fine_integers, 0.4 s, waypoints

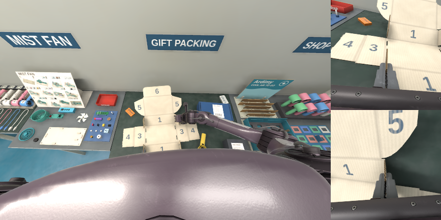R 478 -133 874, 45 28 -85, 18 -96 -22, 2. L 255 123 855, 91 -3 -41, 0 -100 8, 2. Base. Head -6 60. Camera 119 -8 1638, 49 -5 -87, -10 -99 0
47759,-13317,87433,-27832,-1791,-7039,180,25544,12339,85481,25813,678,16755,181,0,0,0,-1003,10511

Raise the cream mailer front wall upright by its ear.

45731,-13367,87590,-26623,-2366,-11049,0,25544,12322,85443,25809,748,16775,32,8,0,0,-991,10503
